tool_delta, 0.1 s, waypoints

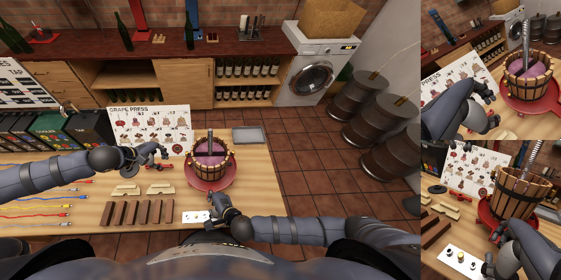R -6 725 160, -40 92 -1, -12 -4 99, 14, tips 17 26 106, 17 67 108, 7 43 74, -10 40 66, -21 39 60. L -189 564 290, 29 95 -7, -23 0 -97, 28, tips 15 -25 124, 24 -68 126, 6 -68 125, -10 -40 66, -21 -39 60. Base. Head 0 55. Camera 831, 0 82 57, 100 0 0

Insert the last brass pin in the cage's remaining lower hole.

R537480566500500500499t500501501m500500499r500500500l500500500 L500500500500500500499t500500500i500500500m500500500r500500500l500501499 B500500501 E498500
